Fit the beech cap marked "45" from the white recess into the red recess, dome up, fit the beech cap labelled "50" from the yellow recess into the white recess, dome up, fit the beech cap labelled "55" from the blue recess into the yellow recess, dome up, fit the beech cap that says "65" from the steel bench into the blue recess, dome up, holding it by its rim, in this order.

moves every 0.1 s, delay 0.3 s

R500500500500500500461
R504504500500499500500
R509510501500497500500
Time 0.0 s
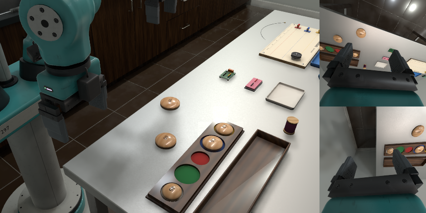C537 R462585358500600500549500587094 L500579475501600500549500587094

R517519502500494500500
R525527502500491500500
R531532502500489500500
R533535503500489500500
R534536503500489500500
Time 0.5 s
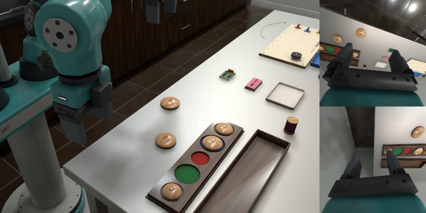C537 R467591359500600500544500590061 L500579475501600500549500587094

R534536503500488500500
R533535503500488500500
R534536503500488499500
R533537503500488499500
R532536503499489500500
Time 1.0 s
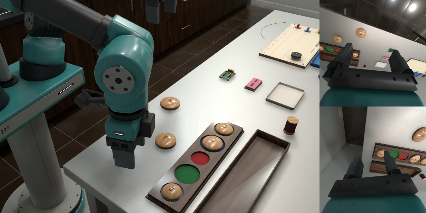C537 R486610360499600500523500597055 L500579475501600500549500587094

R528533502499490500500
R523530502500491499500
R515523501500495499500
R509517501500498500500
R504510500
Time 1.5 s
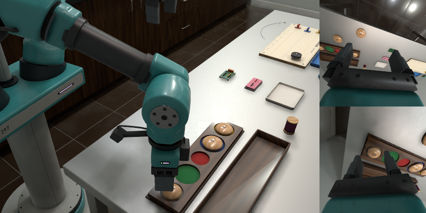C537 R502629361499600500502500600055 L500579475501600500549500587094

hold
hold
hold
R500500500
R500503499
R500506499
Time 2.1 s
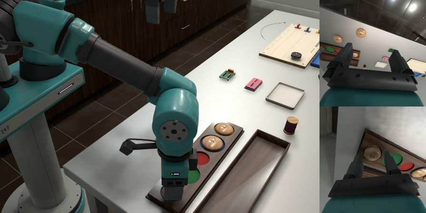C537 R506635362500600500499500600055 L500579475501600500549500587094

R500508499
R500509500
R500508500
R500506500
R499504500
hold
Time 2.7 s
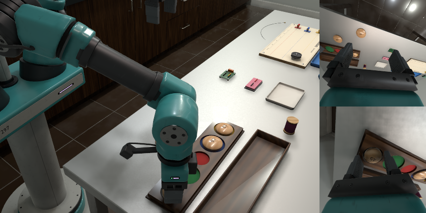C537 R506638361500600500499500600055 L500579475501600500549500587094

hold
hold
R501500501500500500485
hold
R500501500
hold
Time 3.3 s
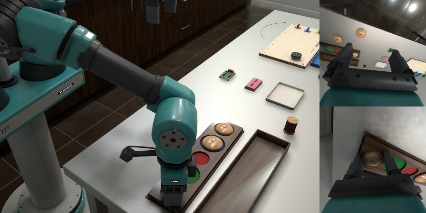C537 R506640361500600500499500600055 L500579475501600500549500587094

hold
hold
R500496500500500500495
R500489500500499500500
R504483506500496500500
R511480515500492500500
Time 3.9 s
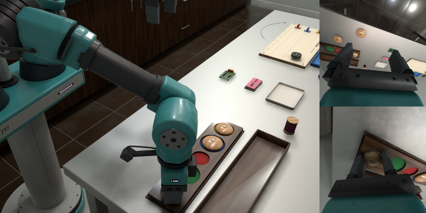C537 R506640362500600500499500600044 L500579475501600500549500587094

R519483525500490500500
R524490533500489500500
R526497536500488500500
R525500535500488500500
R523504532500489500500
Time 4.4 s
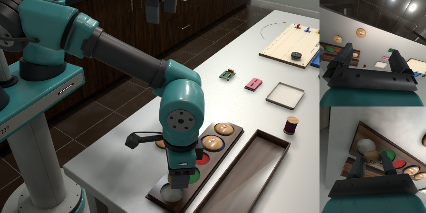C537 R510632368500600500489500599044 L500579475501600500549500587094

R520507526500491500500
R513510518500494500500
R507511510500496499500
R503508504
hold
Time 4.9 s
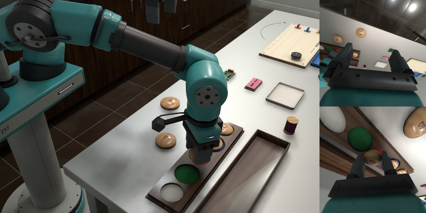C537 R523632385499600500469500595044 L500579475501600500549500587094

hold
hold
R500502501
R501505502
R501507501
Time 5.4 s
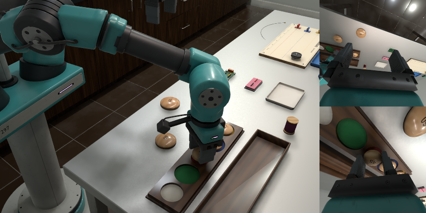C537 R525636388500600500465500594044 L500579475501600500549500587094

R500507500
R499506500
R500505500
hold
R500501500
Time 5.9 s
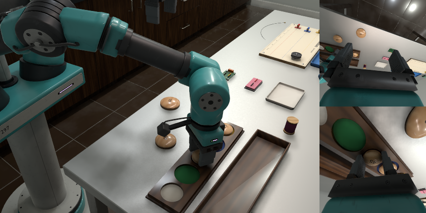C537 R525639388500600500465500594044 L500579475501600500549500587094

hold
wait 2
R500500500500500500510
R500500500500500500508
hold
hold
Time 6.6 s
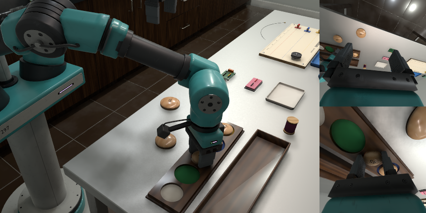C537 R525640388500600500465500594044 L500579475501600500549500587094

R500496500
R501489500
R506482507500503498508
R515480518501507496500
R524483528501510494500
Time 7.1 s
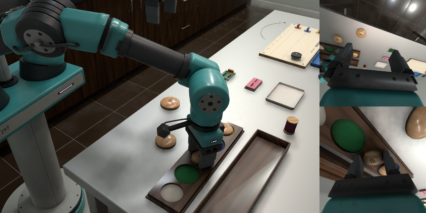C537 R525639388500600500465500594052 L500579475501600500549500587094

R529492533501512493500
R531497536502513492500
R530500536502512492500
R528501533501511493500
R524505527501510494500
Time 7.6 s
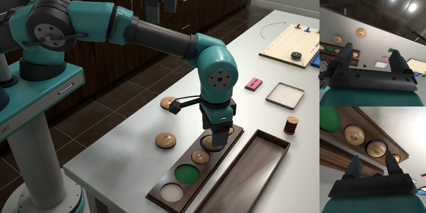C537 R536631401510599501481501598060 L500579475501600500549500587094

R517509519501507496500
R509510511
R504508504500501499500
hold
hold
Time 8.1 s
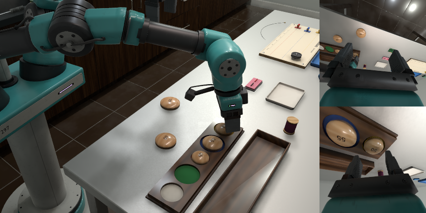C537 R549633416520598500499500600060 L500579475501600500549500587094

R500500500
hold
R500502501
R500504501
R500506501
R500507500
R500507500
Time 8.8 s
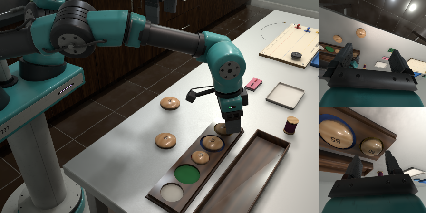C537 R549635416521598500499500600060 L500579475501600500549500587094

R500506500
R500504500
R500503500
hold
hold
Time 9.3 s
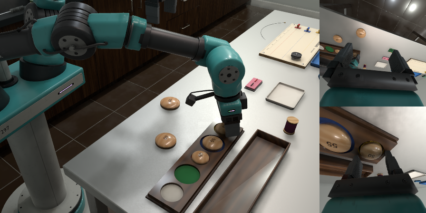C537 R549638417521598500499500600060 L500579475501600500549500587094

R500500500500500500485
hold
hold
hold
R500499500
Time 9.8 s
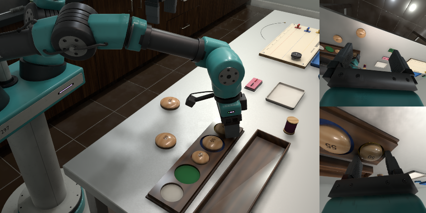C537 R549639417521598500499500600060 L500579475501600500549500587094

R500492500
R498483498500500500495
R492477488
R485475477
R477482468
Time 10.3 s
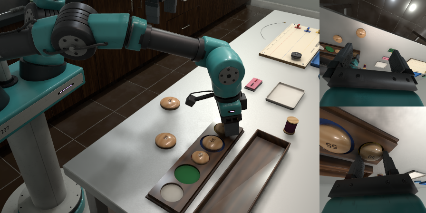C537 R549638417521598500499500600049 L500579475501600500549500587094

R473492463
R472498460
R472499460
R471499459
R472500460
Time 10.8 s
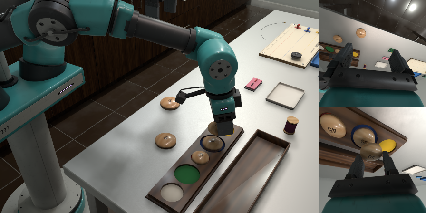C537 R540628404521598500499500600049 L500579475501600500549500587094

R472500460
R472500461
R472501460
R473503461
R477508468
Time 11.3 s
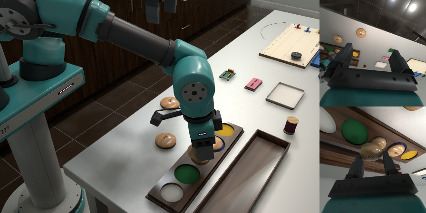C537 R525628382521598500499500600049 L500579475501600500549500587094

R482512476
R490514486
R496512493
R499508498
hold
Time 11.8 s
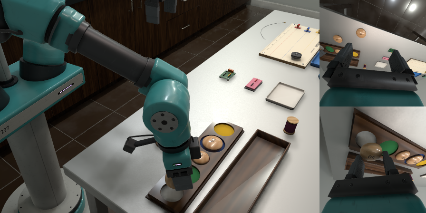C537 R511632363521598500499500600049 L500579475501600500549500587094

hold
R499503500
R499505500
R500507500
R500507501
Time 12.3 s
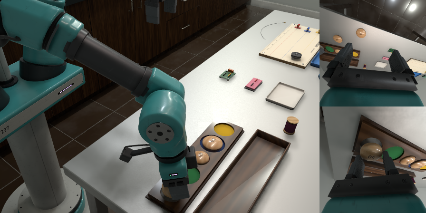C537 R510635362521598500499500600049 L500579475501600500549500587094

R500507501
R500505500
R500503500
R500501500
hold
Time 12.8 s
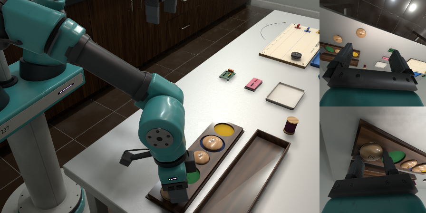C537 R510639362521598500499500600049 L500579475501600500549500587094

hold
R500500500500500500510 L503505494500498500471
R500499500500500500508 L507510486500496500500
R500491500500501500500 L512517476500493500500
R496481500500502501537 L515521469500490500500
R484474498501507503500 L517524465500489500500
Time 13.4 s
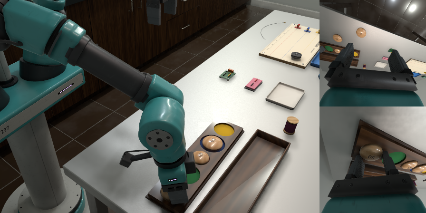C537 R510639362521598500499500600054 L501581473501600500547500588085

R471470497502511504500 L518525463500489500500
R460471496502513505500 L518526462500488500500
R456476497501514506500 L518526463500488500500
R458480497501513505500 L518526463500488500500
R464484498501510505500 L519527462500488500500
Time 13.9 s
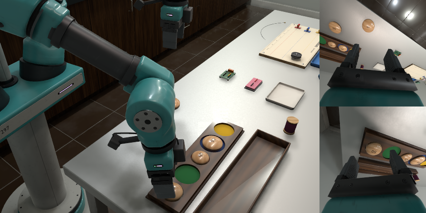C537 R501627361517599499511499599085 L509593455500600500530500595065

R473489498501506503500 L519527462500489499500
R483493499501503502500 L518526462500489499500
R492497499 L518526462499488500500
L519527462499488500500
L519527462500488499500
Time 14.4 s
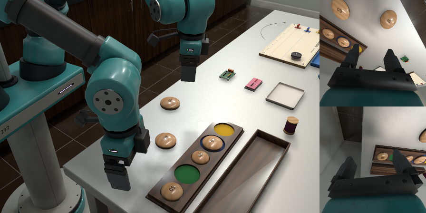C537 R482618360509600499529499596094 L519607434500600501508499600065

L518525463500489499500
L518526464500489500500
L517527466500489500500
L514528471500491500500
R499500500 L510525479499494499500
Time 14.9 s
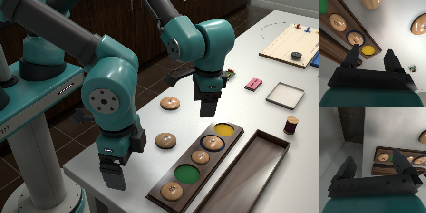C537 R481618360508600499530498595094 L529621414500600500486500599065

L506521487499497499500
L503513495
L501508498500500500500
hold
hold
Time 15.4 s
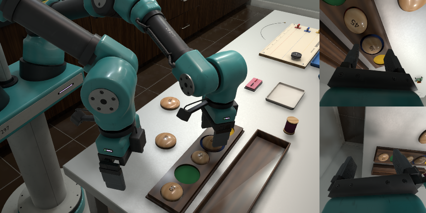C537 R481618360508600499530498595094 L535634402500600500473500596065

hold
L500502500
L499505500
L499508500
L500508500
L500507500
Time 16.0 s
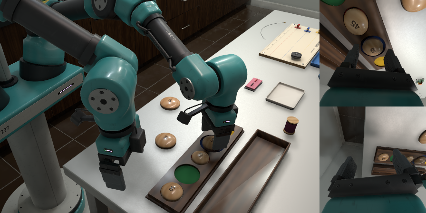C537 R481618360508600499530498595094 L535635401500600500473500596065

L500505500
L500503500
hold
L500501500
hold
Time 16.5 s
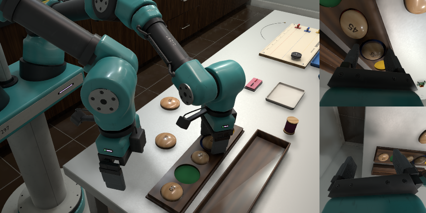C537 R481618360508600499530498595094 L535639401500600500473500596065

hold
hold
L500500500500500500485
hold
hold
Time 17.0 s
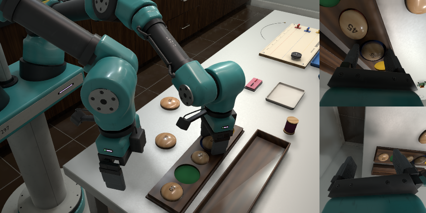C537 R481618360508600499530498595094 L535639401500600500473500596065

hold
L501495500
L501487501500500500495
L506481508
L514481521
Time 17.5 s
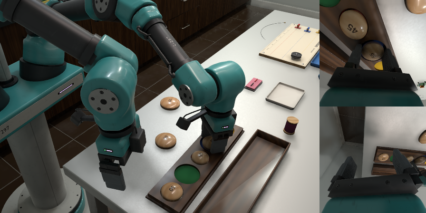C537 R481618360508600499530498595094 L535639401500600500473500596054

L521487529
L521498530
L516506523
L509510513
L503509505
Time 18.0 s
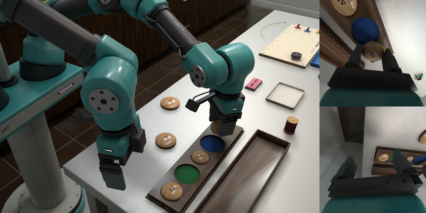C537 R481618360508600499530498595094 L542632411500600500473500596054

L501505502
hold
hold
L501502500
L501505500
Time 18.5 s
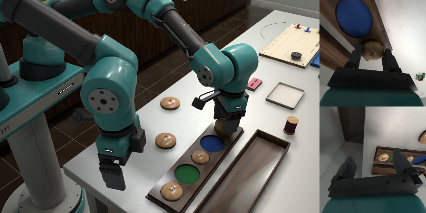C537 R481618360508600499530498595094 L545635416500600500473500596054

L501507501
L500507500
L500507500
L500505500
hold
L500501500
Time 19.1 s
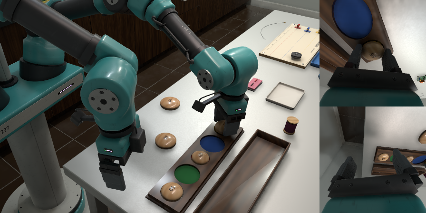C537 R481618360508600499530498595094 L546638416500600500473500596054

hold
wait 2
L500500500500500500510
L500500500500500500508
hold
hold
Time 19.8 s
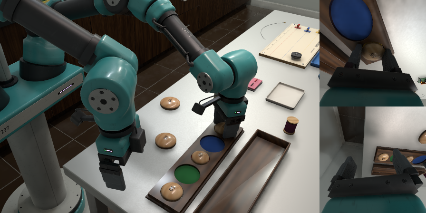C537 R481618360508600499530498595094 L546639416500600500473500596054

L500495500
L499486500
L492479507500500500511
L480479518
L470483528
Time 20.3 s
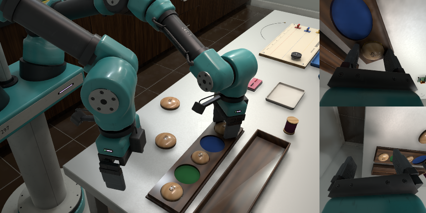C537 R481618360508600499530498595094 L546638416500600500473500596064

L463491534
L461497536
L460499536
L461500535
L462501535
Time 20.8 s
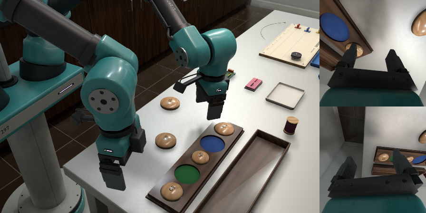C537 R481618360508600499530498595094 L531630429500600500474500596075

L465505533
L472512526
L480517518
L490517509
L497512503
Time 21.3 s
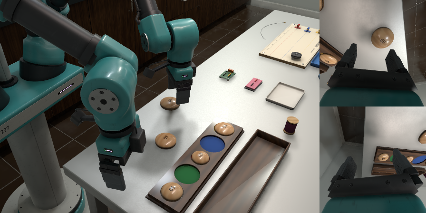C537 R481618360508600499530498595094 L512632447500600500474500596075

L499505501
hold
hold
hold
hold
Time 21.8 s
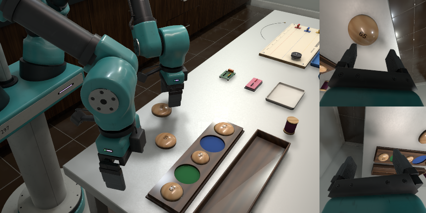C537 R481618360508600499530498595094 L508638451500600500474500596075

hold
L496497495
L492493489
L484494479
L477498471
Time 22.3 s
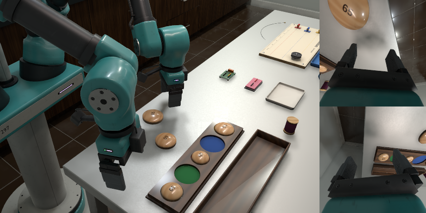C537 R481618360508600499530498595094 L507638451500600500474500596075

L476501470
L479502474
L486504482
L491506489
L496504495
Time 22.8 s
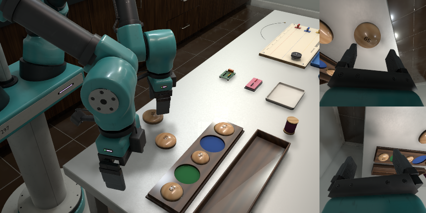C537 R481618360508600499530498595094 L497636438500600500474500596075

hold
hold
hold
L500503500
L500506499
L500508499
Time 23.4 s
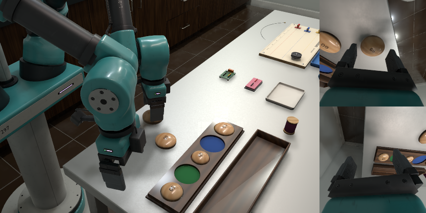C537 R481618360508600499530498595094 L494638434500600500474500596075

L500508500
L500507500
L500505500
L500503500
hold
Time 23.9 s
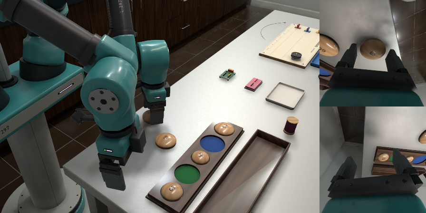C537 R481618360508600499530498595094 L494641434500600500474500596075

hold
L500500500500500500485
hold
hold
hold
L500499500
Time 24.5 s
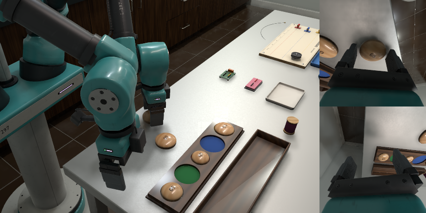C537 R481618360508600499530498595094 L494642434500600500474500596075

L500492500
L501484499500500500495
L508476494
L516472488
L526478480
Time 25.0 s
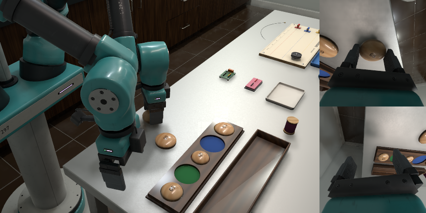C537 R481618360508600499530498595094 L494641434500600500474500596064

L533488474
L536496472
L537499472
L538501471
L537501471
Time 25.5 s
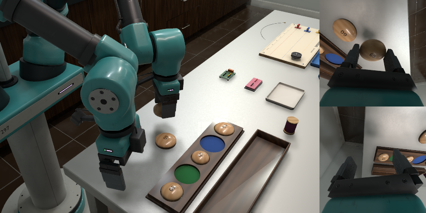C537 R481618360508600499530498595094 L504630425499600500474500596064

L537502471
L536504473
L530508478
L523511483
L514512489
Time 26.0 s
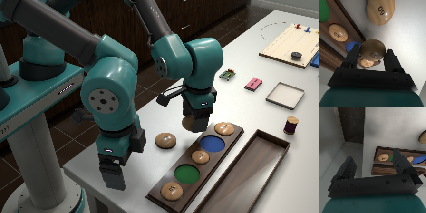C537 R481618360508600499530499595094 L524629409499600500473500596064

L506511495
L502507498
hold
hold
hold
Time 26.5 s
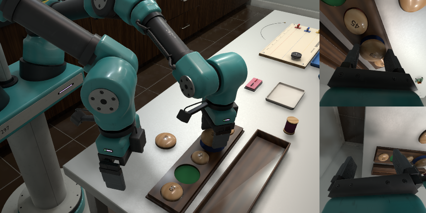C537 R481618360508600499530498595094 L535634402500600500473500596064

L500502500
L500505500
L500507500
L499508500
L499507500
L500505500
